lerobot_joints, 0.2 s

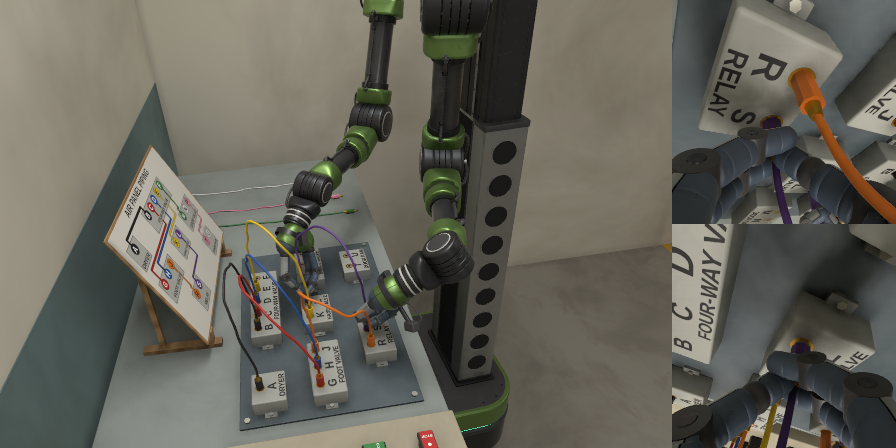R joints -52 11 79 -6 -32 -141, 423 276 77, 0 51 -86, -89 -39 -23, 0, tips 0 -2 142, 12 -2 143, -12 6 144. L joints 71 -18 110 57 -79 132, 306 405 76, 34 -38 -86, 92 34 21, 0, tips 0 2 142, 12 0 143, -12 -12 148. Torso joints 723. Base. Camera 491 1173 822, -14 -83 -54, -98 21 -6
{"right_j1.pos": -51.7, "right_j2.pos": 11.4, "right_j3.pos": 79.2, "right_j4.pos": -5.6, "right_j5.pos": -31.7, "right_j6.pos": -141.1, "right_grip.pos": 0, "right_thumb_x.pos": 0.0, "right_thumb_y.pos": -2.0, "right_thumb_z.pos": 141.6, "right_index_x.pos": 11.5, "right_index_y.pos": -1.9, "right_index_z.pos": 142.8, "right_middle_x.pos": -11.5, "right_middle_y.pos": 5.6, "right_middle_z.pos": 144.4, "left_j1.pos": 70.8, "left_j2.pos": -18.2, "left_j3.pos": 110.2, "left_j4.pos": 57.5, "left_j5.pos": -79.3, "left_j6.pos": 132.3, "left_grip.pos": 0, "left_thumb_x.pos": 0.0, "left_thumb_y.pos": 1.8, "left_thumb_z.pos": 142.3, "left_index_x.pos": 11.5, "left_index_y.pos": -0.4, "left_index_z.pos": 143.3, "left_middle_x.pos": -11.5, "left_middle_y.pos": -11.5, "left_middle_z.pos": 147.6, "t1.pos": 723.1, "forward.pos": 0.0, "left.pos": 0.0, "turn_left.pos": 0.0}

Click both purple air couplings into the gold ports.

{"right_j1.pos": -52.9, "right_j2.pos": 11.5, "right_j3.pos": 80.2, "right_j4.pos": -7.6, "right_j5.pos": -33.5, "right_j6.pos": -139.4, "right_grip.pos": 0, "right_thumb_x.pos": 0.0, "right_thumb_y.pos": 22.1, "right_thumb_z.pos": 125.5, "right_index_x.pos": 11.5, "right_index_y.pos": -18.6, "right_index_z.pos": 132.3, "right_middle_x.pos": -11.5, "right_middle_y.pos": -16.1, "right_middle_z.pos": 133.2, "left_j1.pos": 70.9, "left_j2.pos": -19.4, "left_j3.pos": 111.7, "left_j4.pos": 57.5, "left_j5.pos": -78.9, "left_j6.pos": 131.4, "left_grip.pos": 0, "left_thumb_x.pos": 0.0, "left_thumb_y.pos": -23.8, "left_thumb_z.pos": 124.9, "left_index_x.pos": 11.5, "left_index_y.pos": 16.6, "left_index_z.pos": 133.2, "left_middle_x.pos": -11.5, "left_middle_y.pos": 18.1, "left_middle_z.pos": 132.3, "t1.pos": 722.4, "forward.pos": 0.1, "left.pos": 0.0, "turn_left.pos": 0.0}
